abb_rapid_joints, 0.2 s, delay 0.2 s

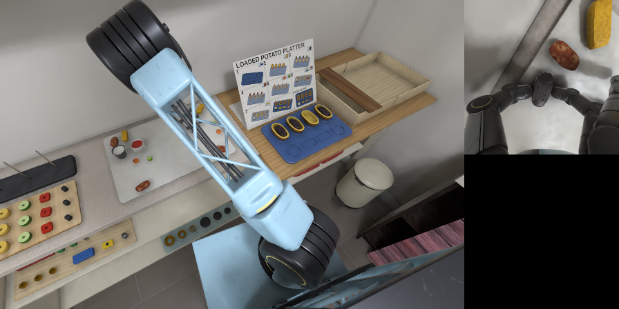R joints -34 49 -27 89 20 44 141, 800 179 12, 8 -9 -99, -76 -65 0, 32, tips 0 -29 158, 30 125 157, 0 27 160, -30 125 157. Torso joints 482. Camera 8 178 762, 54 -20 -82, -35 -94 0
MoveAbsJ [-33.6,48.7,-26.9,88.9,19.9,44.1,140.6], vmax, fine, tool0;
g_MoveTo 32.4;
Set_thumb [0.0,-29.0,157.6];
Set_index [30.3,124.7,156.6];
Set_middle [0.0,26.7,159.9];
Set_ring [-30.3,124.5,156.8];
Set_torso [481.6];

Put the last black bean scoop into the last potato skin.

MoveAbsJ [-33.7,48.7,-26.9,89.1,19.9,43.9,140.6], vmax, fine, tool0;
g_MoveTo 14.8;
Set_thumb [0.0,-26.1,156.3];
Set_index [30.3,118.1,162.2];
Set_middle [0.0,19.6,157.5];
Set_ring [-30.3,118.0,162.4];
